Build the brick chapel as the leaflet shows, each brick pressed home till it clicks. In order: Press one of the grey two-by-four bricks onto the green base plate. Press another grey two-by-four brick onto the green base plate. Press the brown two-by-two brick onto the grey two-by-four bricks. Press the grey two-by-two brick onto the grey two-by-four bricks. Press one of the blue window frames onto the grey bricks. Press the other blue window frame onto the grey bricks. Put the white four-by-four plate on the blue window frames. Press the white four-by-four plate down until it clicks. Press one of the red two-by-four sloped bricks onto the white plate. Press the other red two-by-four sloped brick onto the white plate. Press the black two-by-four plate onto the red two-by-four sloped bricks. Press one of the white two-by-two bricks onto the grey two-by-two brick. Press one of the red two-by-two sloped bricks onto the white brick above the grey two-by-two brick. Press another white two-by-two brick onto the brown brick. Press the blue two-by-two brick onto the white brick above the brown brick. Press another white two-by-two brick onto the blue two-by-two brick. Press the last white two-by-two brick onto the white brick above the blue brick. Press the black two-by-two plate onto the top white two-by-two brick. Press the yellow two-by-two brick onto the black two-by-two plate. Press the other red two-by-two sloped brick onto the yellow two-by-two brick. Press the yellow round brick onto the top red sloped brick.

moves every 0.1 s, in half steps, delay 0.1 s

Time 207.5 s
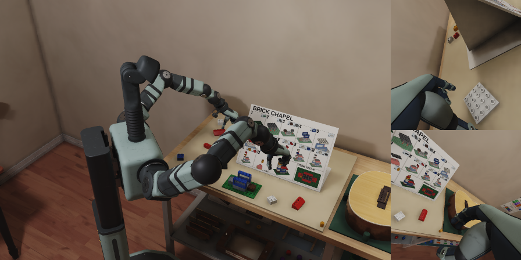C536 R570754542499600499590501543045t512510604i519568605m505568605r492534555e503705481 L543819695500600499400500501057t513508604i513415605m505464562r492466555e457738682

L498500500
hold
hold
L505510493502502500500
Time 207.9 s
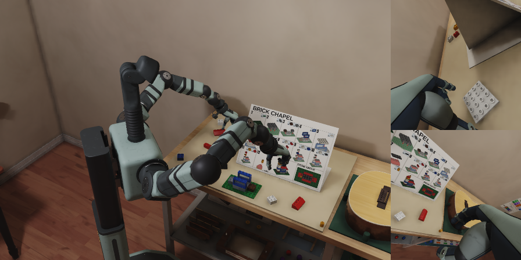C536 R570754542499600500591501543045t512510604i519568605m505568605r492534555e503705481 L543820695500600499400500500057t513508604i513415605m505464562r492466555e457738682

L510522487502504500500
L513532482500504500500
L515538480500506500500
L510534487
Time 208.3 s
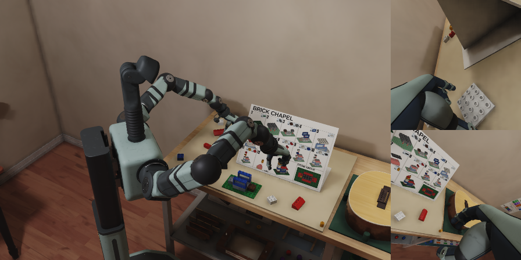C536 R570754542499600499590501543045t512510604i519568605m505568605r492534555e503705481 L546827692499600500400499504057t513508604i513415605m505464562r492466555e462742680

L503526494
L498518498
L498512498
hold
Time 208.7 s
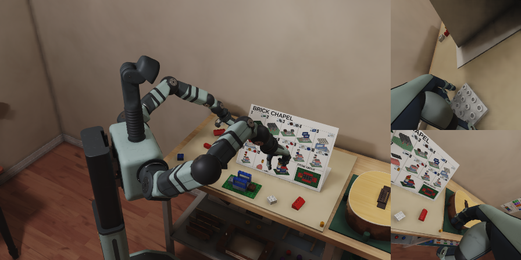C536 R570754542500600499590501543045t512510604i519568605m505568605r492534555e503705481 L547831691500600500400500505057t513508604i513415605m505464562r492466555e463745680

L498500498
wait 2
Lt500496501i500501500
L498502500t500494502i500503501
L498506500t500487502i500510502m500500499r500500499
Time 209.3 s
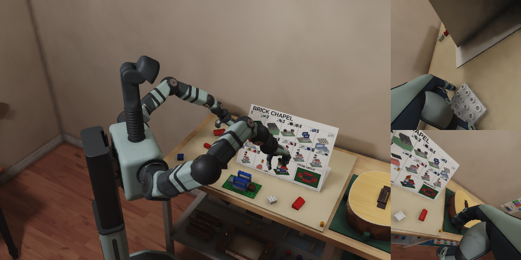C536 R570754542499600500590501543045t512510604i519568605m505568605r492534555e503705481 L547832691500600500400500505056t513508604i513416605m505464562r492466555e464745680

L498508500t500499500i500500499m500500501r500500501
L496510499t500492501i500506501m500500499r500500499
L494512499t501482501i501517502m500500497r500500498
Lt501479501i501519502m500500497
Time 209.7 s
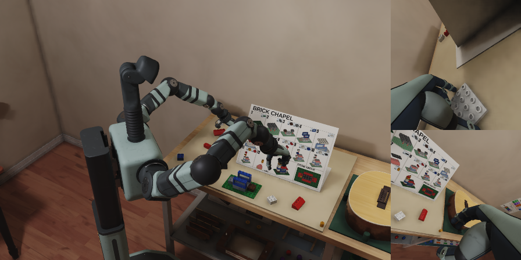C536 R570754542500600500590501543045t512510604i519568605m505568605r492534555e503705481 L547832691500600500400500505049t512502605i512419606m505464562r492466555e464746679

Lt501484501i501515501m500500497r500500498
Lt501489500i501509500m500500497r500500498
Lt500492500i500506500r500500498
Lt500495500i500504500m500500497r500500498
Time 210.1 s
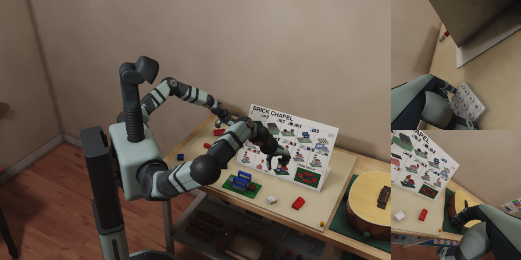C536 R570754542500600500590501543045t512510604i519568605m505568605r492534555e503705481 L547832691501600500400501505041t512498606i513424607m505463557r492466552e464746679

Lt500497500i500502500r500500498
Lt501498500i501500500m500500498r500500498
Lt501496500i501502500m500499500r500499499
Lt501484500i501514500
Lt502470497i502529497
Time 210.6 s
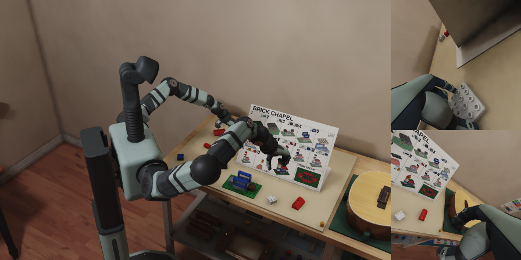C536 R570754542500600500590501543045t512510604i519568605m505568605r492534555e503705481 L547832691501600500400501505042t512498605i513424606m505463555r492465549e464746679

Lt502463495i502535495m500500499r500499499
Lt503463493i503535493m500500498
L494514501i504535493r500499498
Li504535493
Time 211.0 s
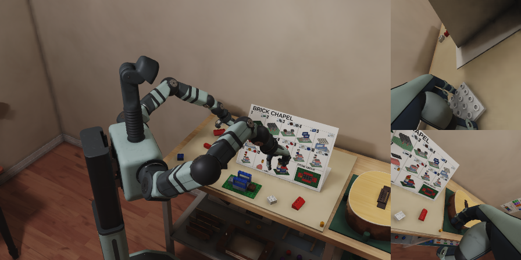C536 R570754542500600500590501543045t512510604i519568605m505568605r492534555e503705481 L547832691501600500400501505039t512496605i512426606m505463554r492464548e464746679

hold
L492510499
L492492499
L490466499
L482436495500502500500
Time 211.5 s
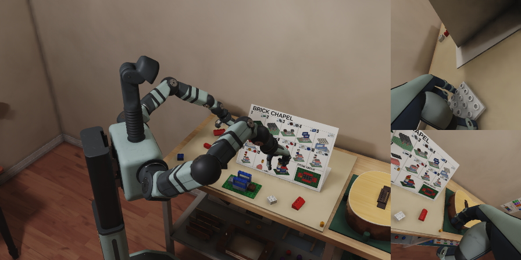C536 R571754542499600499591501543045t512510604i519568605m505568605r492534555e503705481 L547830691499600500400499505038t513495605i513425606m505463553r492464547e463743680

L468420487500506500500
L446418480500510500500
L435422472500512500500
L439434450500514500500
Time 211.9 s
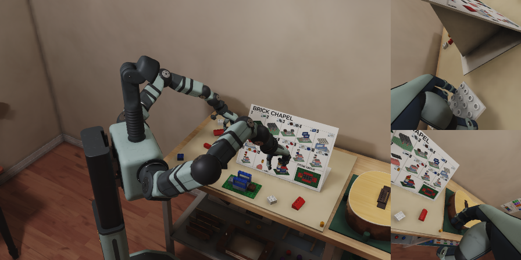C536 R570754542499600500591501543045t512510604i519568605m505568605r492534555e503705481 L538814688500600500401500510038t513495605i513426606m505463553r492464547e449731683

L450448426500516502500e448472506
L469468408500516502500e478480499
L487486395500516502500e505482491
L498496391500514502500
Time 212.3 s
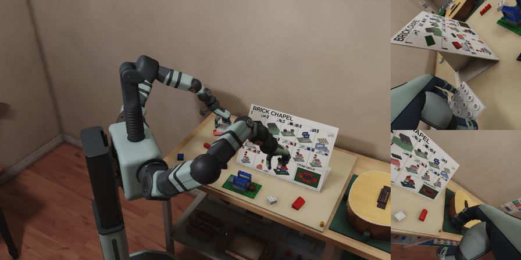C536 R570754542500600499590501543045t512510604i519568605m505568605r492534555e503705481 L529804671500600501402500521038t513495605i513426606m505463553r492464547e443726683

L504500389498514500500
L510500390498514500500
L514498391500514500500
L522498394500512500500
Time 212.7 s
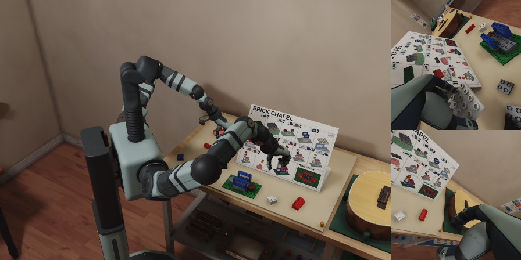C536 R570754542499600499591501543045t512510604i519568605m505568605r492534555e503705481 L531804647499600500405499532038t513495605i513426606m505463553r492464547e452721677

L528498395498512500500
L530498395498514500500
L532500398500514500500e569498448
L532498398500514498500e567502443
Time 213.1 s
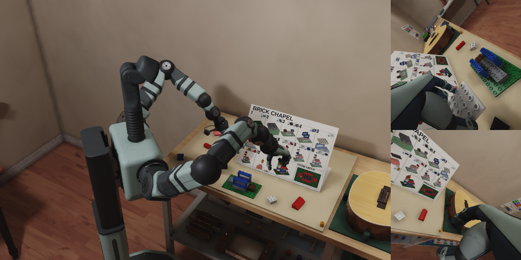C536 R570754542499600499591501543045t512510604i519568605m505568605r492534555e503705481 L538804624499600500409499541038t513495605i513426606m505463553r492464547e467719666

L531500400500512498500e562504438
L528510409500512500500e558512440
L524520421498512500500
L513526453
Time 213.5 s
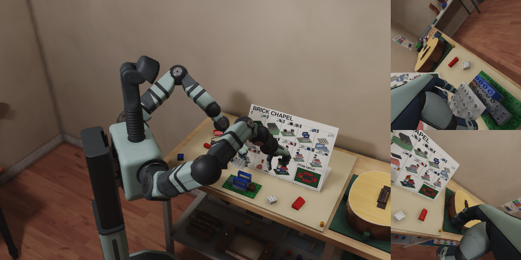C536 R570754542499600500591501543045t512510604i519568605m505568605r492534555e503705481 L545806602499600500413499550038t513495605i513426606m505463553r492464547e480721653

L502526484
L498516500
hold
hold
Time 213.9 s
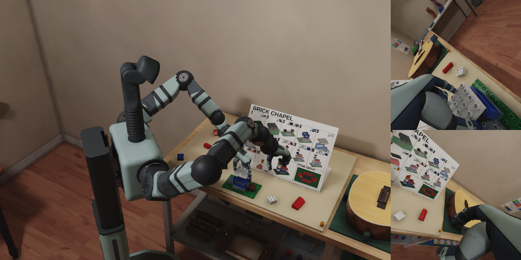C536 R570754542499600500590501543045t512510604i519568605m505568605r492534555e503705481 L546811598499600500414499551038t513495605i513426606m505463553r492464547e482723652

hold
hold
hold
hold
L495500503
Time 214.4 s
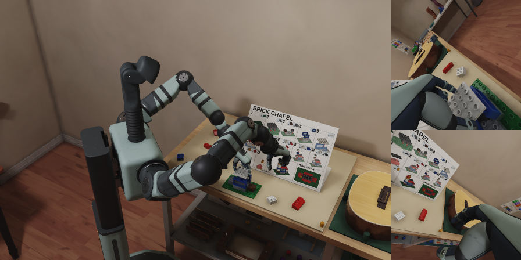C536 R570754542499600500590501543045t512510604i519568605m505568605r492534555e503705481 L546811598499600500414500551038t513495605i513426606m505463553r492464547e482723652

hold
L498498502
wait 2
L498504500502500498500
L498508500504502499500
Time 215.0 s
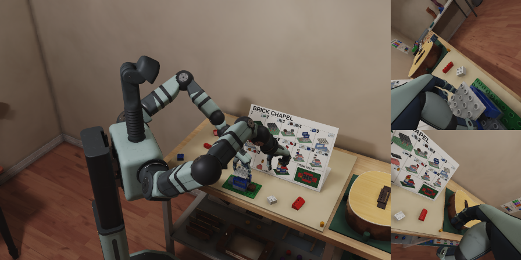C536 R570754542499600500590501543045t512510604i519568605m505568605r492534555e503705481 L546811598499600500414500551038t513495605i513426606m505463553r492464547e482723652

L498514500505502497500
L500514498505502495500
L500512498
L498508500t501465493i503536493m500500499
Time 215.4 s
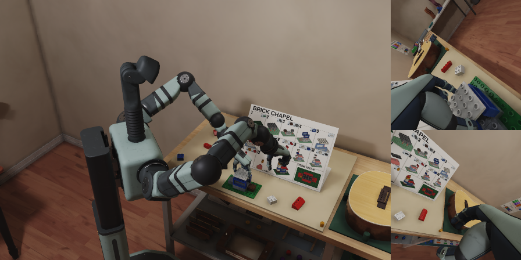C536 R570754542499600500590501543045t512510604i519568605m505568605r492534555e503705481 L547814598502600503415500552038t513495605i513426606m505463553r492464547e484724650

L498506502
L498504502
hold
hold
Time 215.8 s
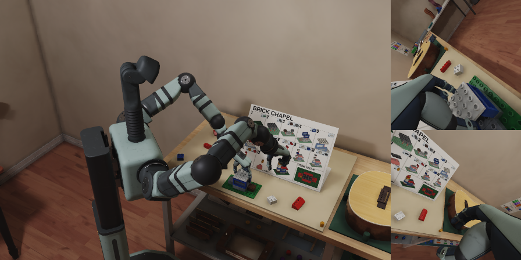C536 R570754542499600500590501543045t512510604i519568605m505568605r492534555e503705481 L547815598502600503415500553038t512495605i512426606m505463553r492464547e484725650

L496498501
L496494501
hold
L498498500502500500500
L496502499
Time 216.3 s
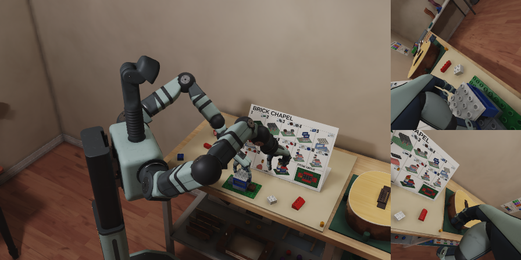C536 R570754542499600500590501543045t512510604i519568605m505568605r492534555e503705481 L547815598502600504415500552038t512495605i512426606m505463553r492464547e484725650

L498504500
L498504502
hold
hold
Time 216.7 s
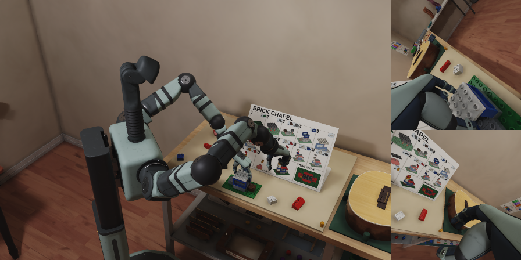C536 R570754542499600500590501543045t512510604i519568605m505568605r492534555e503705481 L547815598502600504415499552039t512495605i512425606m505463553r492464547e484725650

L498500502t501482499i502519499
L498498502t500501500i500501500
Li500499500
L498498500
Lt499500500i500500501
L498494500t500501500i500499500
L496482499t500504500i500496500m500500501
L496470499t501507500i500494499m500501505r500501504
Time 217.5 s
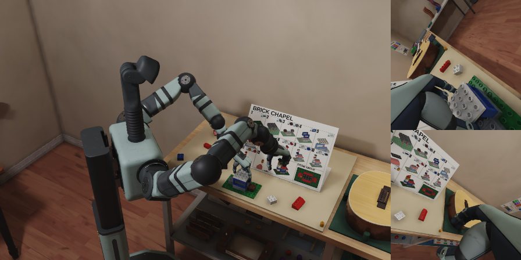C536 R570754542499600500590501543045t512510604i519568605m505568605r492534555e503705481 L547815597502600504415499553043t511499605i512423606m505463553r492464547e484724649

L498466500
L498468500m500500505r500501504
L498478500i501498500m500500505r500501504
Lr500501504
